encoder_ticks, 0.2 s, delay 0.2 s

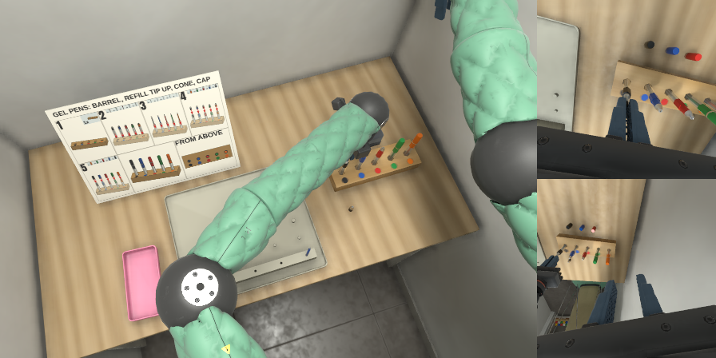R joints 109 -13 114 45 51 102 -46, 993 -385 413, -30 -8 -95, 28 -96 -1, 30. L joints 93 10 -105 77 96 -76 62, 854 -135 147, 0 0 -100, -8 -100 0, 4. Torso joints 709. Base. Camera 534 220 1068, 34 -14 -93, -38 -92 0
3283,1904,3347,2563,2629,3203,1525,30,3107,2157,853,2924,3139,1181,2748,4,709,0,0,2048

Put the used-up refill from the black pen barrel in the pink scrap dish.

3283,1905,3347,2561,2629,3204,1526,30,3160,2164,878,2934,3179,1136,2745,0,709,0,0,2048
